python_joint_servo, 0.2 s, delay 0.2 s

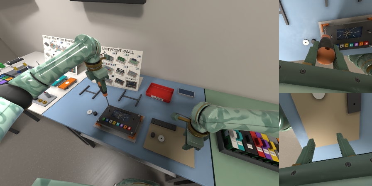R joints 79 51 -97 134 100 -101 41, 316 -185 96, -1 0 -100, 97 -25 -1, 52. L joints 74 40 -58 94 127 -139 -116, 509 243 210, 0 0 -100, -58 -82 0, 31. Torso joints 356. Base. Camera 139 8 573, 69 7 -72, 10 -100 0
right.servo_j([1.386, 0.887, -1.694, 2.341, 1.744, -1.757, 0.714])
right.gripper.move(0.052)
left.servo_j([1.300, 0.704, -1.013, 1.644, 2.223, -2.423, -2.016])
left.gripper.move(0.031)
torso.move(0.356)
base.move(0.000, 0.000, 0.000)

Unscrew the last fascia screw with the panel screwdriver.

right.servo_j([1.386, 0.887, -1.693, 2.339, 1.745, -1.757, 0.712])
left.servo_j([1.425, 0.754, -1.208, 1.643, 2.183, -2.204, -1.185])
left.gripper.move(0.000)
